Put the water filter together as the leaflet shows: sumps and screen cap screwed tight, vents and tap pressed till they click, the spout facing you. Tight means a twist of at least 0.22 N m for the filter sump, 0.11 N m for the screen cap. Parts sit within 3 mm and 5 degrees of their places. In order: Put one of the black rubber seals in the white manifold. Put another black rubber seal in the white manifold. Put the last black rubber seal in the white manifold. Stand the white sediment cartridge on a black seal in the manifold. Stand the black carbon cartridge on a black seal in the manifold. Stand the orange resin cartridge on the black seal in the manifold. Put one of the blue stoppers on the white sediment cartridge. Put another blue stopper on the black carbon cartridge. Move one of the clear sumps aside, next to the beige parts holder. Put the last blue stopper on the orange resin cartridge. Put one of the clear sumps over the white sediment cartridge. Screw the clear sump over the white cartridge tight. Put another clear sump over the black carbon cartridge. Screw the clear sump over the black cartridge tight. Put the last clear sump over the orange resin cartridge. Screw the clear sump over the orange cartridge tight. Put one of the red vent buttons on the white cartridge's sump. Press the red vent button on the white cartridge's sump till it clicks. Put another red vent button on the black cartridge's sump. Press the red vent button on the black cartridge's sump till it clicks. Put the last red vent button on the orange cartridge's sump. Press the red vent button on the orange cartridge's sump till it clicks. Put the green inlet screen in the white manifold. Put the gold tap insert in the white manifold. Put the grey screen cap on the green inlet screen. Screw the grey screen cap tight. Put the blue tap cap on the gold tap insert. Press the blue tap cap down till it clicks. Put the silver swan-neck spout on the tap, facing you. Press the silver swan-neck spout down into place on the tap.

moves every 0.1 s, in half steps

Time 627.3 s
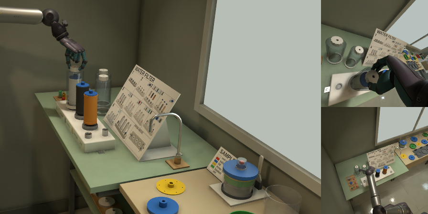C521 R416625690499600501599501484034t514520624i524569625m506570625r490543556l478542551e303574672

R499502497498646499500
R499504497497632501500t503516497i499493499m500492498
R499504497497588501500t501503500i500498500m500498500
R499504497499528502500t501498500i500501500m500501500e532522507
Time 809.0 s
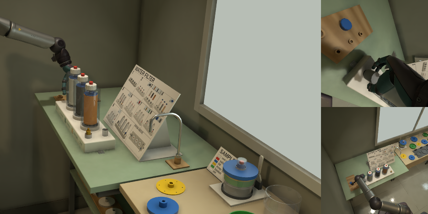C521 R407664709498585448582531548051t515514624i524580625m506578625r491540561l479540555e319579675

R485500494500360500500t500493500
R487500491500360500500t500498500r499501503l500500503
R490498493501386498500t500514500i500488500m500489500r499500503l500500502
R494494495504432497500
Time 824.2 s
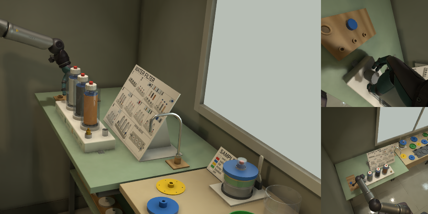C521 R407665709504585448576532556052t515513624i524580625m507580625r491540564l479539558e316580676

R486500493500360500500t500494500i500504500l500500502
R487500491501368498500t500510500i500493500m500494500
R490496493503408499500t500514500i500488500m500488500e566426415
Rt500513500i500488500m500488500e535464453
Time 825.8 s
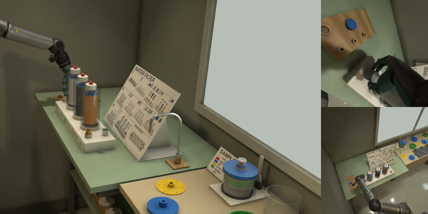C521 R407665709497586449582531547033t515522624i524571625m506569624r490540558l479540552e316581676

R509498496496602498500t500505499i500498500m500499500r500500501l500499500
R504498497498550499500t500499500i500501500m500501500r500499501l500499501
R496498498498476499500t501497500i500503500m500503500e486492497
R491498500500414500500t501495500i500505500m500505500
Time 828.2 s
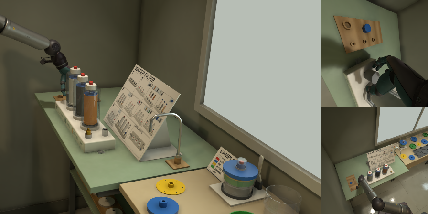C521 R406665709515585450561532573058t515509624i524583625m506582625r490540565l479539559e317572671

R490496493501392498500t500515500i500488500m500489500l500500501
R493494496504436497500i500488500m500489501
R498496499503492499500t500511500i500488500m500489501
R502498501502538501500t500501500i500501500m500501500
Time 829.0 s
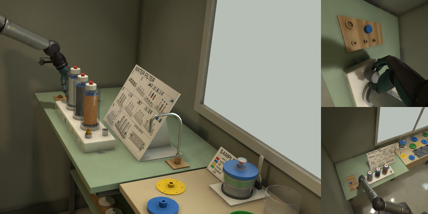C521 R406665708518585451557531576035t512522624i524573625m506570624r490540564l479539558e317571670

R497496501501498498500t502496501i500502501m500503502r500500502
R495498497500460500500t502494501i500505500m500506501l500500501
R495498493500432500500t502488499i500511499m500513499
R494498490500420500500t501495499i500505499m500507499
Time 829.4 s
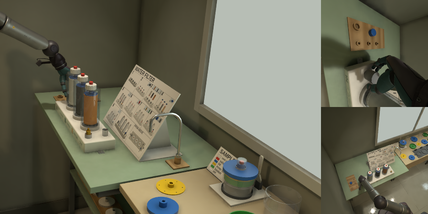C521 R406665709528585456540531586053t515513625i524580625m507580626r490540566l478539559e319567666

R495496493501436498500t500510499i500492499m500494499
R496496495501464498500t500515500i500488500m500488500
Ri500489500m500488500
Rt500503499i499500500m500501500r500500499
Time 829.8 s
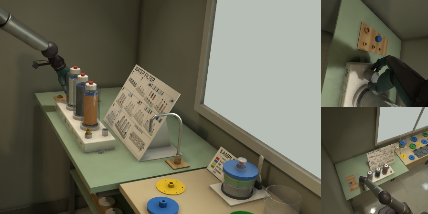C521 R406665709538585463520531593034t514522625i524572626m507570625r490540566l478539559e326560658

Rt501509498i499498499m500501499r500500497l501500498
Rt502516496i499495499m500497498
Rt502516496i499493498r500500497l501500497
Rt502518496i499490498m499493498r500500497
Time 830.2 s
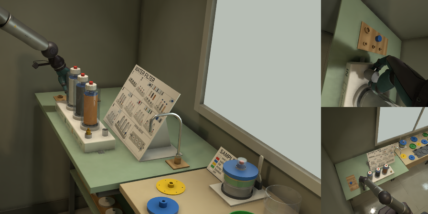C521 R406665708538585463520531593033t514524624i524572625m507570624r491540563l479539557e326560658

R500500500500512500500i499489498l500500498
R502500501500528500500r500500497l500500498
R504498502500544500500t503517496i499490498l500501498
R504498502500552500500t505518496r500500497l500501498
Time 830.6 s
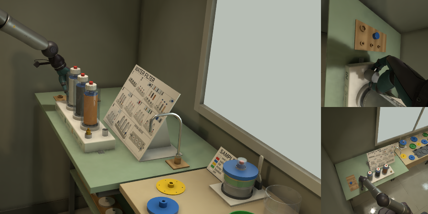C521 R406665709531585458536531588032t512523624i524571625m506569624r491540560l479540554e323563662

R504498500500554500500e453554557
R506498501500554500500i499492498m500495499r499501498l500501498
R504498500498548499500
R503498499499536497500
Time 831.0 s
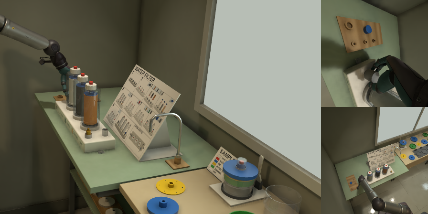C521 R406665709516586451560531574033t511522625i525570625m506569624r490541557l478541552e316571670

R503498499499526497500t507520495r500501499l500501499
R499498497500496500500
hold
Rt510520495r500501499
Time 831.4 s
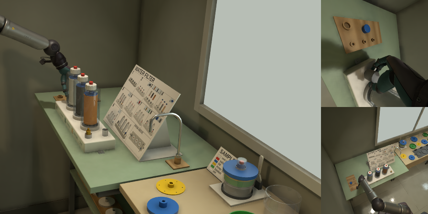C521 R406665709516586451560530574033t512522624i525570625m506569624r490542557l478542551e316572671

hold
hold
R500498500498512499500
R502498501498522499500
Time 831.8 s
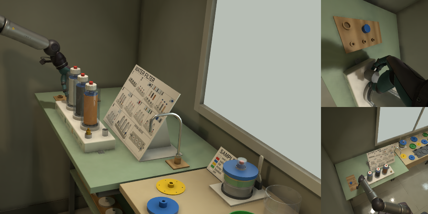C521 R406665709515586451562531572033t512522624i525570625m506569624r490542556l478542551e316572671

R502498501496522498500t510520495i497492499r500501500
hold
R500496500498506499500
hold
hold
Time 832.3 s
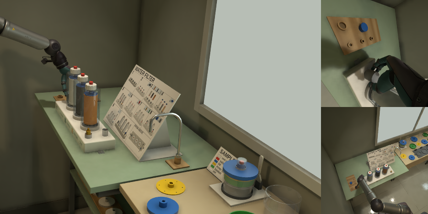C521 R406665709512585449567531568033t511522624i525570625m506569624r490543556l478542551e315575673

R499498497500500500500t512520495
hold
hold
hold
R499498497500500500500t511521494i497492498
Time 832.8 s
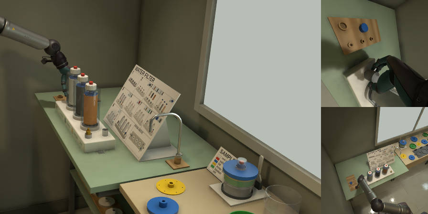C521 R406665709512586450566531569033t513522625i525570625m506569624r490543556l478542551e315574672

hold
hold
hold
R501498498498504499500t508514497i498494499m500496499
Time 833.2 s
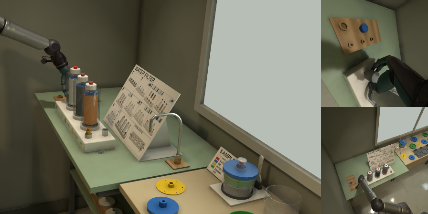C521 R406665709513586451565530570033t514523624i524571625m506570624r490543556l478542551e315574672

R502498501496506498500t502504500i499498500m500499500
Rt500499500i500501500m500501500
Rt500497500i500504500m500504500
Rt501495499i500506500m500506500
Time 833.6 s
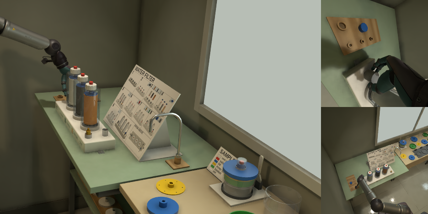C521 R406665709512585449567531568039t513519625i524573625m506572625r490543556l478542551e315575673

Rt502488499i500513500m500512500r500498504l500500503
Ri500509500r500499504l501498505
Rt501495500r500498507l500499503
Rl500498504
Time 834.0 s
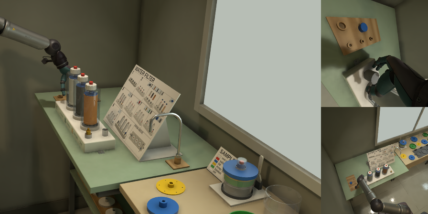C521 R406665709512585449567531567059t515509624i524583625m506583625r490541562l478540555e315575673

Rm500501501r500499505l501498503
R500498496500498500500t500501500r500500502
R500486496r500500502l500500502
R499466497500500500500l500500501
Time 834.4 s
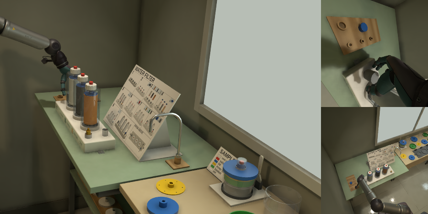C521 R407664709512585449567531568059t515510624i524583625m506583626r490540566l479539559e315575673

R498446499
R499432502502500501500l500500501
R497444514505498503500
R497468537512496504500t500502501i499498501m500499500
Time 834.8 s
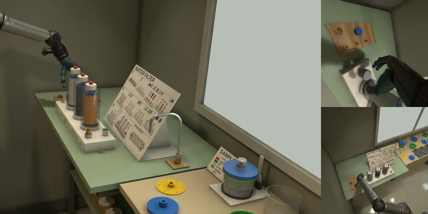C521 R406654711512586451566530569058t515510624i524583625m506583626r490540566l478539560e314571670

R495500567519494507500t500503500
R493524597530490511500t501509500i499495500m500496499r500500498l501501498
R493540615541488512500t500503500i500499500m500498500r499500500l501500500e548520511
R492546626549486514500t500509499i500495499m500494499r500500498l500500498e556522509
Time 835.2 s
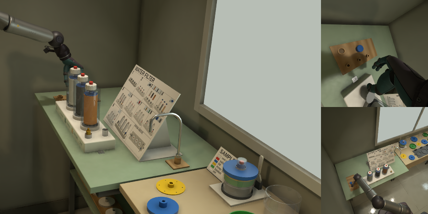C521 R405659728509594468560521577049t515516624i523580625m506580625r490540565l479539559e320572670

R492548626551488515500t500502500i500498500m500498500r500500501l500500501e563528510
R492550622548492516500t500508499i500495499m500496499r500500499l500500499
R493554602541494512500t500496500i500501500m500501500r500500501l500500501
R495558572531496509500
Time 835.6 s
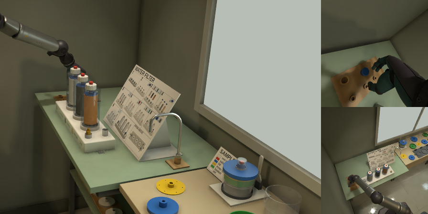C521 R404667748502600491555506583040t515521624i523576625m506577625r490540565l479539559e331578672

R496548538520498506500
R499526515
hold
hold
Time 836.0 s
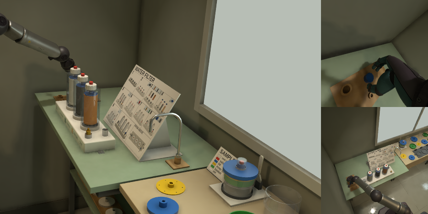C521 R403673754500600499554501584048t515516624i523578625m506578625r490540566l478539559e335581673

hold
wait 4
R499518497
R499534497t500506500i500495500m500495500
R499538497t500512500i500489500m500489500
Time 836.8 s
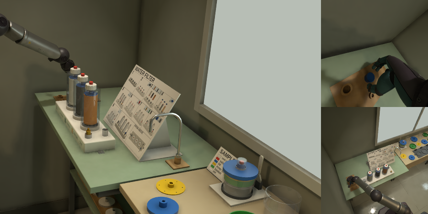C521 R403676754500600499554501584046t515517624i523577625m506577625r490540566l478539559e336582674

R499524497i500489500m500489500
Rt500501500i501500500m501500500
R499502497t500505499i500499500m500499500r500500499l501500499
R499502497500498500500t501512497i499496499m500496498r500500497l501500497
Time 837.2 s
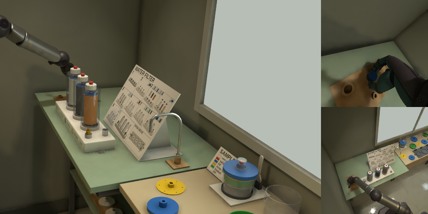C521 R403679753500600499554501584031t515525624i524571625m506571625r490540566l479539559e337584674

Rt501516496i499491498m500492498
Rr500500497l501500497
Rm500492498r500500497l501500498
Rt501514496i499492498l500500498
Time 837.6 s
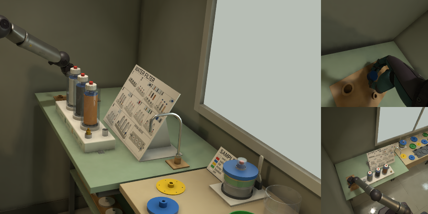C521 R403680754500600499554501584027t515527624i524569625m506569625r490540562l479539556e337584674

R499494497r500500497l500500498
R504480493l500500498
R512462486r500501497l500501498
R533442465500502500500
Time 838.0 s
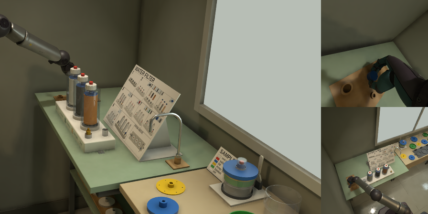C521 R404677753500600499554501584027t515527623i524569625m506569625r491540559l479540553e337582673

R555434445500504500500
R577430425499506502500r499501499l500501499e528464463
R588432412498508504500
R594436400496508503500
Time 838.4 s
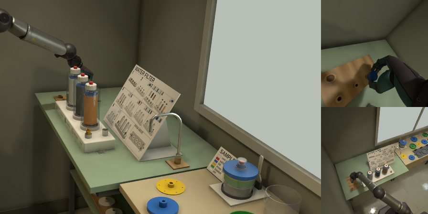C521 R416666742499600499556502583027t515527623i524569625m506569625r490541557l478541552e342576667

R595440394497508501500r500501499l500501499
R591446387497508501500
R585450382500508500500
R581456377500508500500e534472446
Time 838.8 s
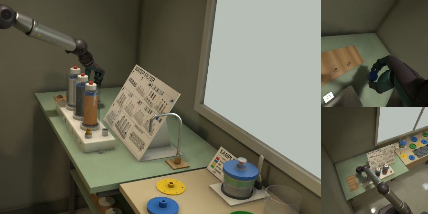C521 R432656723498600498560503580027t515527623i524569625m506569625r490542556l478542551e349570657

R574460372501508498500e531472444
R572466368501508498500e531474444
R568468366501508498500e533476440
R566474363503506499500e535482439
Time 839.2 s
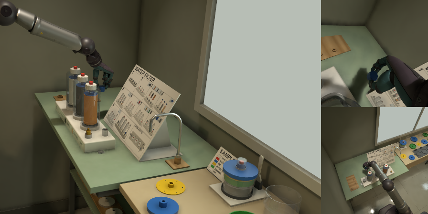C521 R444651704499600498564502577027t515527623i524569625m506569625r490542556l478542551e354565647

R566478363503506499500
R567482361
R567486361502504501500
R567490361
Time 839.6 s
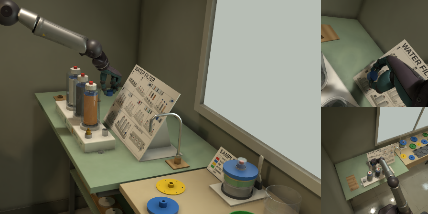C521 R457647677499600500566501575027t515527623i524569625m506569625r490542556l478542551e361563636

R563494359501502503500
R553498356501502503500e544514444
R539502354501504503500e537510445
R516506351502506501500e520498443
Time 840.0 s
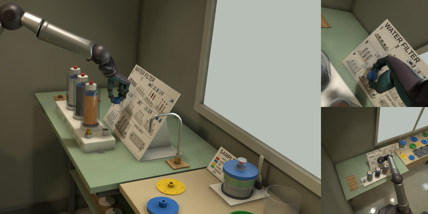C521 R467646652498600500567502574027t515527623i524569625m506569625r490542556l478542551e369565626

R489514355502506501500
R456520363500508500500
R429524376500510500500
R408530395499510497500
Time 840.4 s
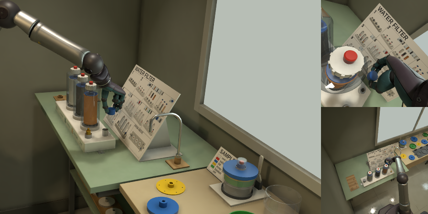C521 R463649631497600501570501571027t515527623i524569625m506569625r490542556l478542551e367560615

R401534411499508497500
R408538437497506496500t502514497r500501499
R423538456e468476484
R451526477498504499500
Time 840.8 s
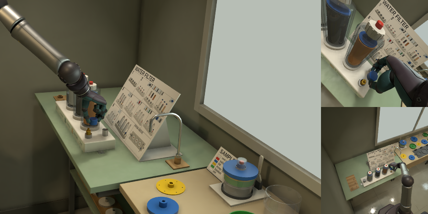C521 R446656616500600500574500568027t515527624i524569625m506569625r490543556l478542551e359553609

hold
hold
hold
hold
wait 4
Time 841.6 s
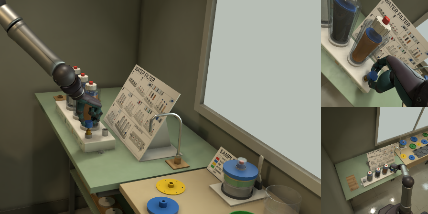C521 R443658614500600500575500567027t515527624i524569625m506569625r490543555l478542551e358552609

hold
hold
R497500501
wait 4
R497502501
R497504501
R500506500
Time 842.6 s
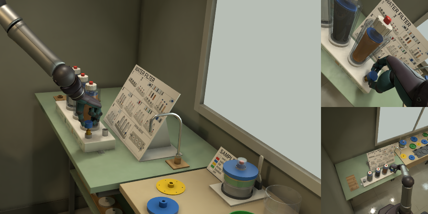C521 R443659615500600500575500567027t515527624i524569625m506569625r490543555l478542551e358552609

R500506500
R498508499
R498510499
R498512499
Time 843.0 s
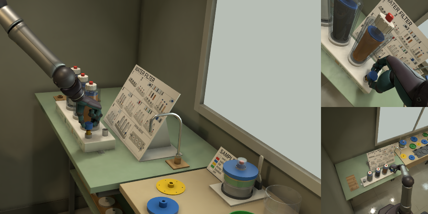C521 R443660615500600500574500567027t515527624i524569625m506569625r490543555l478542551e358553609

R498512499
R498516499
R498518499
hold
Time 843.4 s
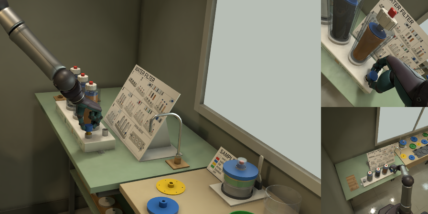C521 R443662615500600500575500567027t515527624i524568625m506568625r490543555l478542551e360554608

hold
R497506501
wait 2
R498498499
Rt501515496i499494499
hold
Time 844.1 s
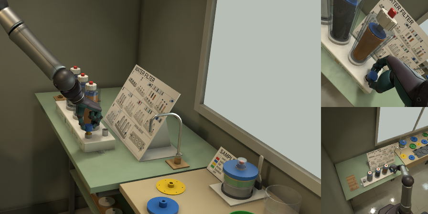C521 R443662615500600500575500567027t515527624i524568625m506568625r490543555l478542551e360554608

hold
R498498499
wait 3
R497504501t501511497i499495499m500495498
R497504501500498500500t500503500i500499500m500499500
R497496501t500499500i500501500m500501500
R497484501t500497500i500504500m500503500
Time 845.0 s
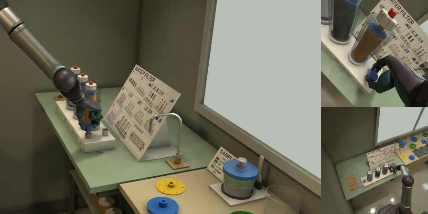C521 R443662615500600500574500567030t515525624i524570625m506570625r490543555l478542551e360554608

R497472501t500494500i500506500m500505500r500500501
R498466499t500499500i500495500m500501500r500497511l501497509
Ri500489500m500501500
Rt500501500i500488500
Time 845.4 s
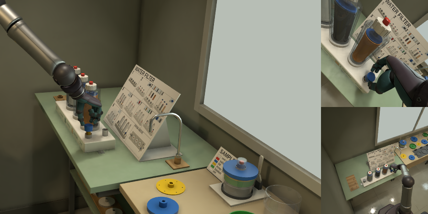C521 R443658615500600500574500567032t515523624i524567625m506572625r490540564l479539558e357552609

R498496499t500501500i500494500
Rt501508499i499500500m500496500r500501499l500500499
R498500499t500504500i500496500r500501500l500501500
R498504499t500511500i500495500m500489500l500500501
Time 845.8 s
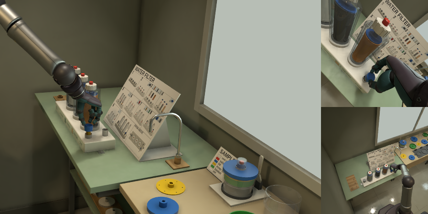C521 R443657615500600500574500567022t515528624i524560626m506569625r490541566l479539559e357552609

R498510499t499509501m500489501r500500501l500500501
R498514499t500504500i500499500m500492500
R496514498t501505498i499496499m500498499r500500499l500500499
R496514498t501506498i499493499m500498499r500500497l501500497
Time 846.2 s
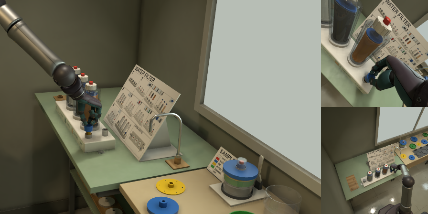C521 R444658615500600500574500567007t515536624i523556625m506560625r490541566l478539559e358552608

Rm500499499
Rt500504499i500498499r500500497l501500497
Rt500504499i499499498m500498499r500500497
R498498499500500500500t500504498i499498498m500498499r500500497l500500498
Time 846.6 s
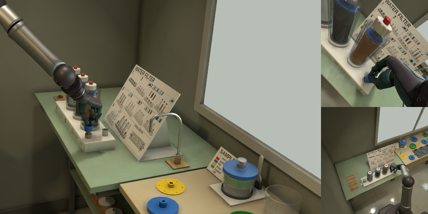C521 R444658615500600501574499567000t516542622i523554624m506558624r490540562l479539556e358552608

Rt500504499r500500497l500501498
Rt500504498i500496499m500498499l500501498
Rt501505498i500497499r500501498l500501498
Rt501506498i499496499m500498499r500501498l500501498
